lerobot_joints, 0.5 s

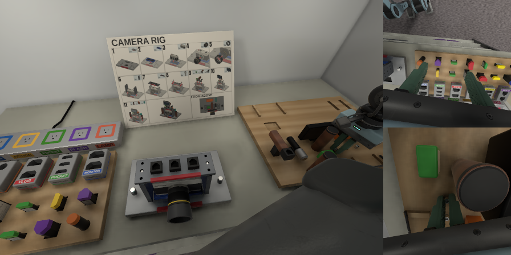R joints 108 113 -92 111 -90 76 -89, 268 -606 35, -1 1 -100, 100 -5 -1, 9. L joints 154 62 -93 125 -61 103 -139, 367 272 270, 0 0 -100, 42 91 0, 70. Torso joints 366. Base. Head -27 47. Camera 200 -36 468, 61 -31 -73, -45 -89 0
{"right_j1.pos": 108.0, "right_j2.pos": 112.8, "right_j3.pos": -92.1, "right_j4.pos": 111.4, "right_j5.pos": -90.0, "right_j6.pos": 76.4, "right_j7.pos": -88.6, "right_grip.pos": 8, "left_j1.pos": 153.8, "left_j2.pos": 62.1, "left_j3.pos": -92.9, "left_j4.pos": 125.4, "left_j5.pos": -61.0, "left_j6.pos": 102.6, "left_j7.pos": -138.9, "left_grip.pos": 63, "t1.pos": 366.4, "forward.pos": 0.0, "left.pos": 0.0, "turn_left.pos": 0.0, "pan.pos": -26.6, "tilt.pos": 46.5}

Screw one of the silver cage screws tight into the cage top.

{"right_j1.pos": 111.0, "right_j2.pos": 114.3, "right_j3.pos": -85.4, "right_j4.pos": 112.4, "right_j5.pos": -87.5, "right_j6.pos": 85.6, "right_j7.pos": -89.0, "right_grip.pos": 0, "left_j1.pos": 153.9, "left_j2.pos": 62.1, "left_j3.pos": -92.8, "left_j4.pos": 125.3, "left_j5.pos": -60.9, "left_j6.pos": 102.6, "left_j7.pos": -138.9, "left_grip.pos": 63, "t1.pos": 365.9, "forward.pos": 0.0, "left.pos": 0.0, "turn_left.pos": 0.0, "pan.pos": -26.7, "tilt.pos": 46.5}
